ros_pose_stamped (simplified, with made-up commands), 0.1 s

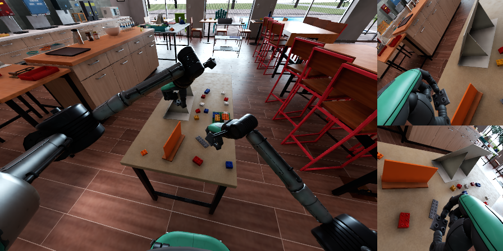R 490 -50 886, 0 1 -100, 86 50 0, 15, tips 17 26 107, 18 68 108, 7 44 63, -10 42 56, -22 42 51. L 561 111 1034, 0 0 -100, -70 -71 0, 16, tips 17 -26 106, 17 -68 107, 6 -45 63, -10 -43 56, -22 -42 51. Base. Head 7 40. Camera 118 9 1351, 71 9 -70, 12 -99 -1
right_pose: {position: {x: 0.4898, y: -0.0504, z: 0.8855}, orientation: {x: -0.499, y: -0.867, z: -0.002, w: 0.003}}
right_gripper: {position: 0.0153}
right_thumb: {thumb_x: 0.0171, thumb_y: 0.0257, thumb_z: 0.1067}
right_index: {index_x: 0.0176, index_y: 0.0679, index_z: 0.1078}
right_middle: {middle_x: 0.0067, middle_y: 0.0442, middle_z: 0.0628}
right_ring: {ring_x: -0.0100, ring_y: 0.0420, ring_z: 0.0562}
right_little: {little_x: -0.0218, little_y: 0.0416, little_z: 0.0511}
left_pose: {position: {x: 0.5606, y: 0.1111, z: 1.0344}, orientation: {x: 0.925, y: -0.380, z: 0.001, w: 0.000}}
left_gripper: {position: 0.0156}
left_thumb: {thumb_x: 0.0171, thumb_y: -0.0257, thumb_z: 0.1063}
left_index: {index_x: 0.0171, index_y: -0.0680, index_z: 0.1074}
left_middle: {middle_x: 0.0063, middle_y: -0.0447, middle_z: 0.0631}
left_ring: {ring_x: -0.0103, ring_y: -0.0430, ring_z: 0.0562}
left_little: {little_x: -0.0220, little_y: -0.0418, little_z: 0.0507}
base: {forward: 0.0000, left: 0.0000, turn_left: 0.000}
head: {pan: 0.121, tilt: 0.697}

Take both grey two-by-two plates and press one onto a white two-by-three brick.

right_pose: {position: {x: 0.4899, y: -0.0493, z: 0.8856}, orientation: {x: -0.499, y: -0.867, z: -0.001, w: 0.003}}
right_gripper: {position: 0.0004}
right_thumb: {thumb_x: 0.0175, thumb_y: 0.0307, thumb_z: 0.1048}
right_index: {index_x: 0.0183, index_y: 0.0627, index_z: 0.1058}
right_middle: {middle_x: 0.0068, middle_y: 0.0443, middle_z: 0.0629}
right_ring: {ring_x: -0.0103, ring_y: 0.0415, ring_z: 0.0564}
right_little: {little_x: -0.0215, little_y: 0.0416, little_z: 0.0510}
left_pose: {position: {x: 0.5608, y: 0.1124, z: 1.0342}, orientation: {x: 0.925, y: -0.380, z: 0.001, w: 0.000}}
left_gripper: {position: 0.0006}
left_thumb: {thumb_x: 0.0174, thumb_y: -0.0318, thumb_z: 0.1041}
left_index: {index_x: 0.0181, index_y: -0.0611, index_z: 0.1046}
left_middle: {middle_x: 0.0063, middle_y: -0.0447, middle_z: 0.0630}
left_ring: {ring_x: -0.0104, ring_y: -0.0432, ring_z: 0.0561}
left_little: {little_x: -0.0215, little_y: -0.0414, little_z: 0.0509}
base: {forward: 0.0082, left: -0.0487, turn_left: 0.064}
